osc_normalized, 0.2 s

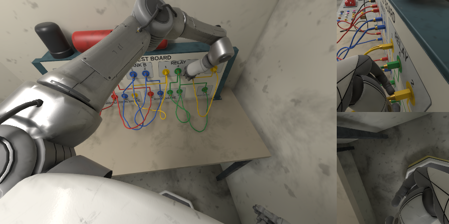R 262 -263 100, 44 87 -24, 1 -27 -96, 9, tips 17 33 122, 18 69 124, 7 47 80, -11 44 71. L 755 139 244, 51 12 -85, 52 -83 20, 7, tips 17 -34 122, 18 -67 124, 7 -47 80, -11 -43 72. Base. Head 22 52. Camera 124 26 696, 57 23 -78, 37 -93 0

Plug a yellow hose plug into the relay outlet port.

[0.000, 0.000, 0.000, 0.000, 0.000, 0.000, 0.82, 0.000, 0.000, 0.000, 0.000, 0.000, 0.000, 0.000, 0.000, 0.000, 0.000, 0.000, 0.000, -0.042, -0.011, 0.048, 0.000, 0.000, 0.000, 0.87, 0.000, 0.000, 0.000, 0.000, 0.000, 0.000, 0.000, 0.000, 0.000, 0.000, 0.000, 0.000, 0.000, 0.000, 0.000, 0.000, 0.000]
